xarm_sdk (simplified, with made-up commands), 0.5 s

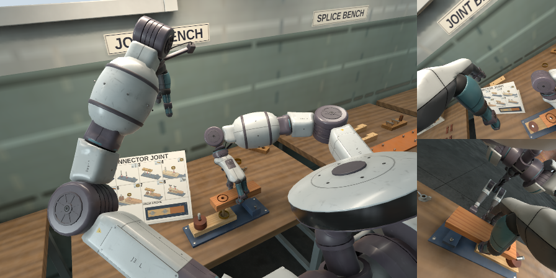R 630 -43 992, -1 -1 -100, -100 0 1, 52, tips 21 20 153, 34 93 155, 9 93 154. L 720 183 1406, 0 0 -100, -100 0 0, 119, tips 21 14 152, 30 -130 154, 6 -130 154. Base. Camera -76 387 1702, 80 -37 -48, -45 -89 -7
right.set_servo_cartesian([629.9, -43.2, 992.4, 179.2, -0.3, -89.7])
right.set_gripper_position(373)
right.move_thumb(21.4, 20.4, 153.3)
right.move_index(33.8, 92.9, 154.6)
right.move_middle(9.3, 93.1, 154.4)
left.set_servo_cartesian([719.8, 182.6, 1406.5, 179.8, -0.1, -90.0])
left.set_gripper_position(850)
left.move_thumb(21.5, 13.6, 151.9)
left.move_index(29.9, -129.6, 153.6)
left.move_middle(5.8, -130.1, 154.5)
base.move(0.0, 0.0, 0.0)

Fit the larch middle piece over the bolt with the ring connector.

right.set_servo_cartesian([629.2, -43.5, 983.5, 179.2, -0.3, -89.7])
right.set_gripper_position(269)
right.move_thumb(22.8, 45.7, 148.9)
right.move_index(32.7, 80.6, 152.5)
right.move_middle(8.2, 80.7, 151.1)
left.set_servo_cartesian([719.6, 182.5, 1406.6, 179.8, -0.1, -90.0])
base.move(0.2, -0.2, 0.0)
